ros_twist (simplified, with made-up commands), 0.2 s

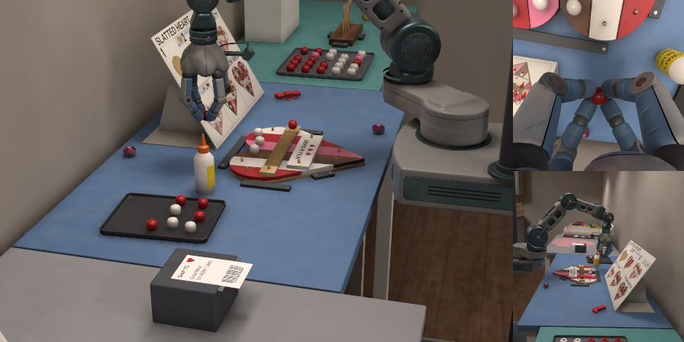R 594 48 131, 0 0 -100, 58 81 0, 16, tips 0 -17 157, 18 0 157, 0 17 158, -17 0 158. Base. Camera 2 1707 783, 25 -87 -41, -96 -27 -1

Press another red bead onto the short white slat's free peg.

twist: {linear: {x: -0.114, y: -0.265, z: -0.060}, angular: {x: 0.02, y: -0.02, z: -0.27}}
gripper: {position: 0.001}
thumb: {thumb_x: 0.000, thumb_y: 0.000, thumb_z: 0.000}
index: {index_x: 0.000, index_y: 0.000, index_z: 0.000}
middle: {middle_x: 0.000, middle_y: 0.000, middle_z: 0.000}
ring: {ring_x: 0.000, ring_y: 0.000, ring_z: 0.000}
cmd_vel: {linear: {x: 0.000, y: 0.000}, angular: {z: 0.00}}
